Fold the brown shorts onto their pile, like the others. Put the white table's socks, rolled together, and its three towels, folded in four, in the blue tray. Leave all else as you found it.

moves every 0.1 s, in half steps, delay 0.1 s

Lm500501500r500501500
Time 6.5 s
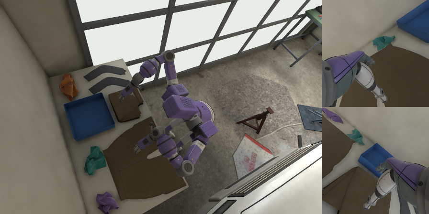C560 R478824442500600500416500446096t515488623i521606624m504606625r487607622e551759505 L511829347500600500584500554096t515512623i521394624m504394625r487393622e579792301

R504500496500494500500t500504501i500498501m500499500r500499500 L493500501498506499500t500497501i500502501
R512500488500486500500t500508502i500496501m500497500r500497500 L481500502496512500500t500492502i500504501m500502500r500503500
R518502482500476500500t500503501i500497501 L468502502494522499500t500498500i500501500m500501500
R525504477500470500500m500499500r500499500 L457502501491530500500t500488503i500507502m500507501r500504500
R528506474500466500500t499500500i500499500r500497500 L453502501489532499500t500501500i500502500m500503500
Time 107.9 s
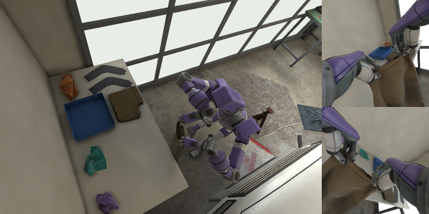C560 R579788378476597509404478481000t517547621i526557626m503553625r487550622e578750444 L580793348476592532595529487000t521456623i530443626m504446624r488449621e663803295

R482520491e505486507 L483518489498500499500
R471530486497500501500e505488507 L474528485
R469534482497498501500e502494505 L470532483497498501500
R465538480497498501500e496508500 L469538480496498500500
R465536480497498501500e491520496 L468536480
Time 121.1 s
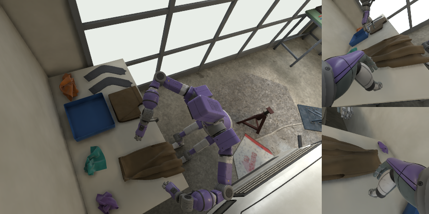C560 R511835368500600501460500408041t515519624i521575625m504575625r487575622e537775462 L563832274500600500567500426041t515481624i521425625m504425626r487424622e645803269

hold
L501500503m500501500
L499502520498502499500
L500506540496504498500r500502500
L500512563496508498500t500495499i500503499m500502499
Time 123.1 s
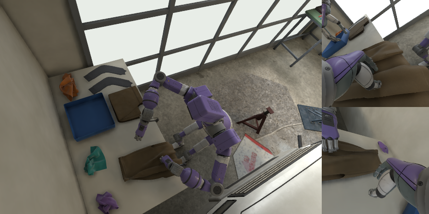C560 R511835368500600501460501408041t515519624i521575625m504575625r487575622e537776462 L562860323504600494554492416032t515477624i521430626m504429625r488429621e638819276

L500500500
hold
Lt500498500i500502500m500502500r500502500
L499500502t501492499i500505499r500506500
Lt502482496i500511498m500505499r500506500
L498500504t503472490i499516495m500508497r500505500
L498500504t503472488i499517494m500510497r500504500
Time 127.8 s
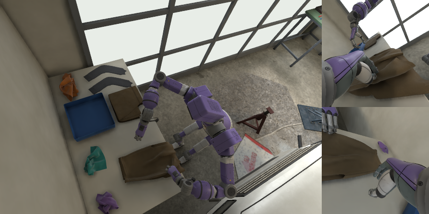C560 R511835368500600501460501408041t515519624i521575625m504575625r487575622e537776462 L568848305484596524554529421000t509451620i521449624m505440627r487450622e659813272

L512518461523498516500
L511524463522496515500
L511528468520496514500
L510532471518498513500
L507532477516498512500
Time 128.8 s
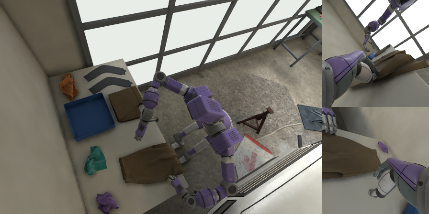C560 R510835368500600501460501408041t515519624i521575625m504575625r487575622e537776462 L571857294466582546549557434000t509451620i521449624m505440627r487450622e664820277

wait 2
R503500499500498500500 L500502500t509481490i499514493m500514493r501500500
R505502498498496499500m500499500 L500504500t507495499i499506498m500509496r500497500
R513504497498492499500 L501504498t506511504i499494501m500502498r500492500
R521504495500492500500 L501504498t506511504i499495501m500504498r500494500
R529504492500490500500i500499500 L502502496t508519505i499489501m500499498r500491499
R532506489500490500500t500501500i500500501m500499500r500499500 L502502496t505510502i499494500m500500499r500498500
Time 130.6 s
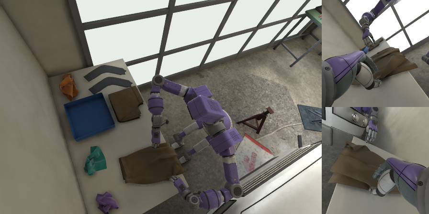C560 R541840358500600500505500400030t515525624i521569625m504572625r487572622e534778455 L577849289481594527553534422028t515475624i521432625m504431625r487431622e667809272

R556516485498474499500i500502501 L515486550475508483500
R553516488496478498500e494506481 L508496569476506486500
R546514489495480497500 L503502584479506488500
R538514492495482497500 L500504587481506488500
R535522493496482498500 L498512581483506489500
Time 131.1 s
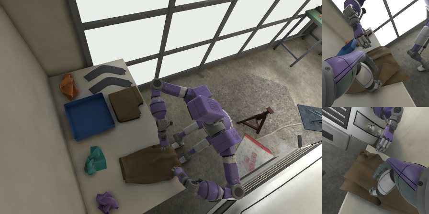C560 R556845354501600497528496404032t515523624i521570626m504570625r487571622e532781449 L581845305498600504550504414031t515477624i521430625m504430625r487429622e662806270

R533532492496484498500 L498524577484504492500
R525532495498490499500 L500530558489504495500
R515528496 L500530536
R508516497 L500520513
L500510504
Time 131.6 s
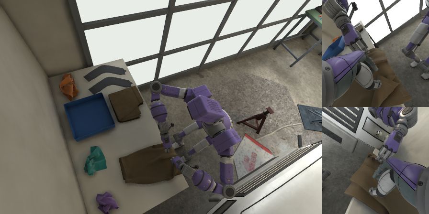C560 R562851352502600495537494407032t515523624i521570626m504570625r487571622e532785446 L581851319503600493547493412031t515477624i521430625m504430625r487429622e655812271

hold
hold
R499506502 L498506499
R499514502 L496512498
R499522502 L496518498
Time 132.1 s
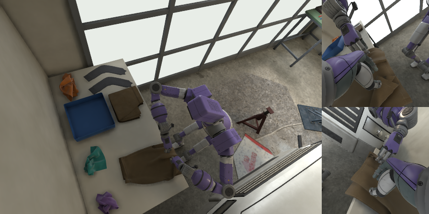C560 R563853352502600495536494407032t515523624i521570626m504570625r487571622e532786445 L580853320503600494547493412031t515477624i521430625m504430625r487429622e655813272

R502526501 L496522498
R504528502 L496526498501498498500
R501526503e501508494 L494524499
R499520502 L494518499
R499514502 L496512498
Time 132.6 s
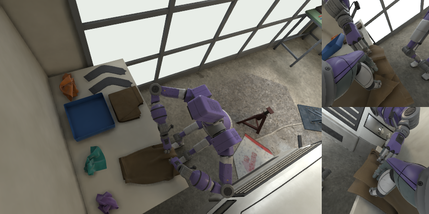C560 R563859353502600495536495407032t515523624i521570626m504570625r487571622e532789445 L579859320504600494548493412031t515477624i521430625m504430625r487429622e654816273

R502508501
hold
hold
R499500502t500501500i500498499m500498500r500498500 L499500502t500498500i500502500m500502500r500502500
R498500504t501506499i500495499r500493500 L498500504t500494499i500503499r500506500
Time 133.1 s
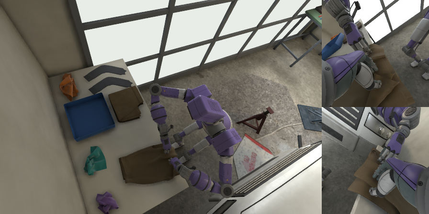C560 R563861353502600495536494407031t515523624i521570625m504570625r487571622e532790445 L579860320504600494548493412031t515476624i521430625m504430625r487430622e654816273

R498500504t502519495i500489497m500495498 L498500504t502481496i500510498m500505499
R498500504t503530490i499483495m500492497 L498500504t503470489i500516495m500508497
R498500504t503529488i499483494m500491497r500497500 L498500504t503470487i499517494m500510496r500503500
R498500504t502518492i500488496m500492498r500496500 L498500504t502481491i499512496m500509497r500504500
R498500504i500489496m500494499r500496500 L498500504i500512496m500506499r500504500
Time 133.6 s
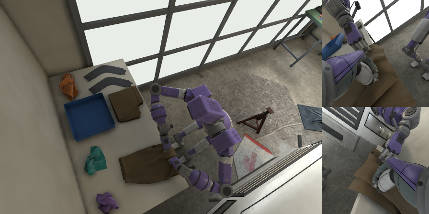C560 R563861354502600495536494407000t516550616i520557622m504560622r487564622e532790446 L578860320504600494548493412000t516453618i520441622m504439622r487436622e653817273

R498500504t502511496i499487496m500495500r500496500 L498500504t503485493i500514496m500506499r500504500
R497500505t502511495i499485495m501496500r500496500 L498500504t503484492i500515495m501507499r500503500
Rt499482508i500503503m500504504r500501500 L498500504t502484493r500504500
Rt499483507i500504502m500506503 Lt502487494i499513495
Rt499485506i500505502m500505503 Lt501491497i499511497m500505499r500503500
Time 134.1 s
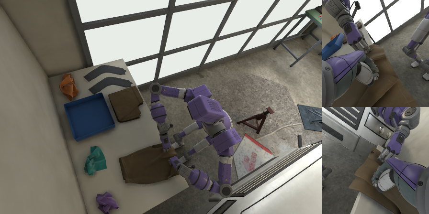C560 R562861355502600495536494407000t515543621i521558625m504558624r487560622e532790447 L578860321504600494548493412000t517453619i522442624m505441624r487443622e653817274

Ri500502501m500502501 Lt500497499i499508498m500504499
Ri500501500 Lt499501501i499505499m500502500r500502500
Lt499502502i499503499r500502500
Lt499504503i500502500m500501500
Rm500500499 Lt499504502
Lr500501500
Ri500499500 Lt500502501m500501500r500502500
hold
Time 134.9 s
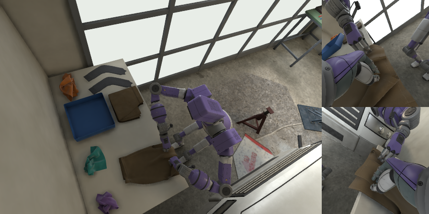C560 R562861355502600495536494407012t515533625i521560626m504561625r487561622e532790447 L578860321504600494548493412002t515460623i521444625m504443625r487447622e653817274

Rm500500501 Lt500502500
Rt500499500i500501500 Lt500501500
R500498500498500499500 Lt500501500i500499500r500499500
R500496500496500498500 Lt500502501r500495500
R500494500495500497500t500498500i500503500m500503500r500503500 L499500502t500498500i500501500r501500500
R500494500492500498500t500500499i500500499m500501500r500501500 Lt501490497i500505498m500502499r500501500
R501496498490500497500t500496500i500504500m500504500r500504500 L499500502t502479492i499511496m500506498r500503500
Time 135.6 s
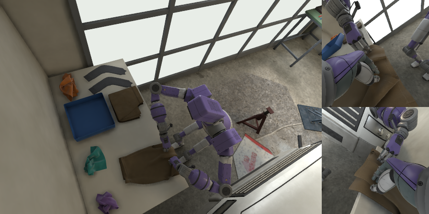C560 R562860355503600492536491407015t515532625i521562625m504562625r487563622e533790448 L578860321504600494548493412002t515461624i521444625m504443625r488446622e653817274

R504498497493500496500t500499500i500501500m500501500r500501500 L499500502t504471485i499517493m500509496
R504498496t500494500i500506500m500506500r500505500 L499500502t504470484i499518492m500509496
R504498493502500501500t500499500i500501500m500501500r500501500 L499500502t504471484m500510496r500501500
R504500491505500503500t501495500i500505500m500505500r500505500 L499500502i498519491m501510495
R505500489505500503500t501499500i500501500m500501500r500501500 Lt504472484i499520491r500501500
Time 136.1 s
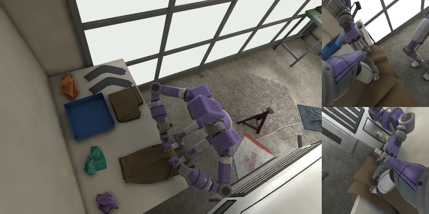C560 R563859353504599489536488408023t514528624i521566625m504566626r487566622e533791449 L578860322504600494548493413000t515456622i520445625m503445625r487449622e652817274

R502502492505500503500t500494500i500505500m500505500r500505500 Lm501510495r500501500
R500506496507500504500i500504500m500504500
R501508498507500504500
R501508498505500503500 Lt506471484m501511495
R500506500504500502500 Li502520491
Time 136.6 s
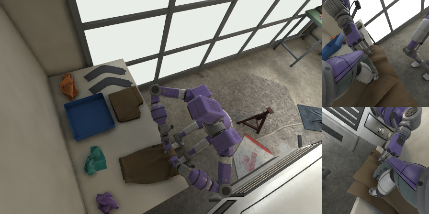C560 R564860352502600495537494407035t515522624i521572625m504572626r487572622e532791444 L578860322504600494548493412000t513455622i518445625m503445625r487450622e652818274

hold
Lr500501500
R500500500 Li500521490
hold
Rt501500500
R500502500
R500504500
hold
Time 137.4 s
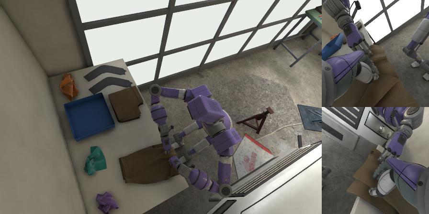C560 R564861352501600496537496407035t515522624i521572625m504572625r487572622e532791443 L578860322504600494548493412000t514455622i520445625m503445625r487451622e652818274

hold
hold
R500504500t500502500i500498500m500498500r500498500
R499504502t501509498i500496499m500497499r500495500
R498504504t501519495i499490498m500494498r500495500
R497504505t503529490i499484496m500491497r500496500
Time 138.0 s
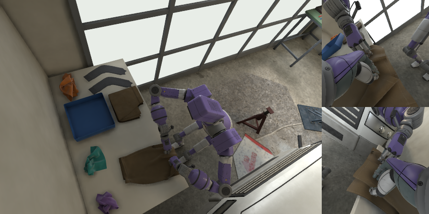C560 R564861352501600496537496407027t515527623i521569625m504570625r487569622e532791443 L578860322504600494548493412000t514455622i520445625m503445625r487451622e652818274

Rt503528488i499483495m500491497r500497500
R500502504t502520492i500486496m500492498r500496500
R499504506i500487496m500492499r500496500
R497504505t502516493i500486495m500491498r500496500
R497504505t502517491i499484494m501490497r500496500
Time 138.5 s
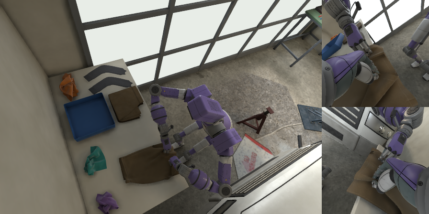C560 R563861353501600495537495407001t517546619i521561624m504563624r487562622e532791445 L578860322504600494548493412000t514455622i520445625m503445625r487451622e652818274

R497504505t502518491i499483494m501490497r500496500
R496506507
R496506507t502519491i500482494m500490497
R496504507t502520490m500489496r500498499
R496504507i500481493
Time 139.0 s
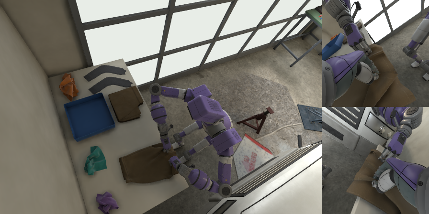C560 R563861354501600495537495407001t517546620i520561624m504562625r487559622e532791446 L578860322504600494548493412000t514455622i520445625m503445625r487451622e652818274

R496506507t502521489m501488495r500497499
hold
R497504505i500480492m501489496
hold
R498506504t502522489m501489496
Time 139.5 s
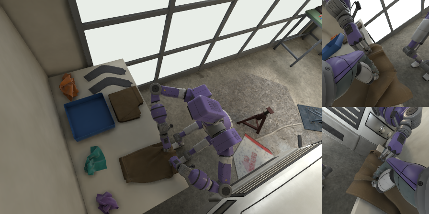C560 R562861355501600495537495407000t518545620i522560625m503561625r487557622e532791447 L578860322504600494548493412000t514455622i520445625m503445625r487451622e652818274

Rm501488495r501498500
hold
Rt501523488
Ri496480492
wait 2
Ri500479491r500498500
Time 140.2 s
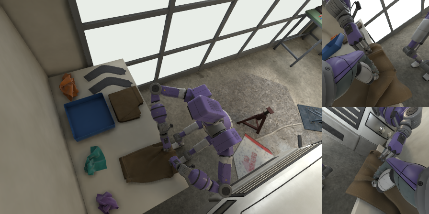C560 R563861355501600495537495407000t517546620i520561625m503560625r488555622e532791447 L578860322504600494548493412000t514455622i520445625m503445625r487451622e652818274

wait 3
R496500503501500498500 L501492498501502503500
R496494503 L504482497
R496488503498502499500m501488495 L506474492504500502500
R499482502496502498500 L510470489507500504500
R498482504495500497500i500478491 L516472486511500505500
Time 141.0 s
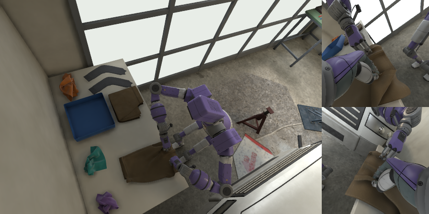C560 R562860356502600495536494407000t517546620i520561625m503559625r488555622e533790449 L579856321502600496548496412000t514455622i520445625m503445626r487451622e655815273

R497486505493500496500t502523487 L521476479514500507500
R496492507493500496500 L525484477518500509500
R498496508493500496500t503521489m501492497r500498500 L528490474520500510500
R498498508492500498500t503521489i492482493 L530494475522502511500
R496500509492500498500i492482492 L531496473522502511500
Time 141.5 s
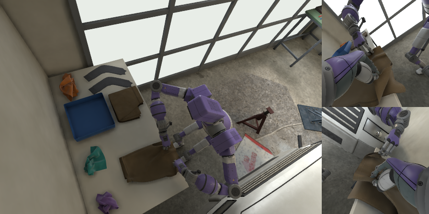C560 R562857357505599488536487408000t516549619i528557625m503556625r488553622e534790454 L584851316494599510547512413000t514455622i520445625m503445626r487451622e668806271

R496500509495500497500t504521488i493480491m501490495r500499499 L530498475521500512500
R496502509495500497500t505521488i495479491m501489495r500498499 L532502476522498513500
R496502509493500496500 L530510475525498512500
R496504509493500496500r500499500 L529518477527498513500
R496506509495500497500t506522488i498478490 L526524479524498514500
